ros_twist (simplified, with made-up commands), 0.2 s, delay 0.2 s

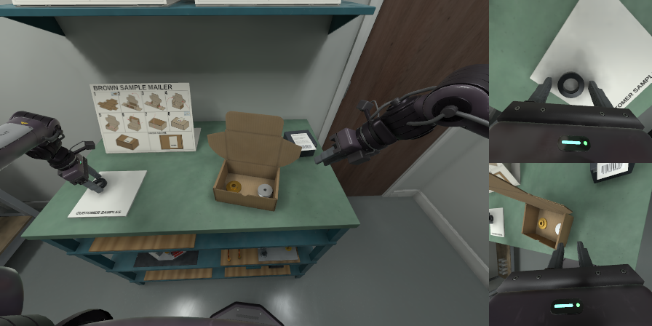R 517 -182 212, 25 46 -85, 28 -88 -40, 25. L 502 621 24, 11 -14 -98, -77 -64 0, 73. Base. Head 6 46. Camera 136 9 576, 69 7 -72, 10 -100 0

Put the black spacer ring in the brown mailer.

right_twist: {linear: {x: 0.000, y: 0.000, z: 0.000}, angular: {x: 0.00, y: 0.00, z: 0.00}}
right_gripper: {position: 0.025}
left_twist: {linear: {x: -0.002, y: 0.003, z: 0.004}, angular: {x: 0.04, y: 0.01, z: 0.00}}
left_gripper: {position: 0.033}
cmd_vel: {linear: {x: 0.000, y: 0.000}, angular: {z: 0.00}}
head: {pan: 0.00, tilt: 0.00}
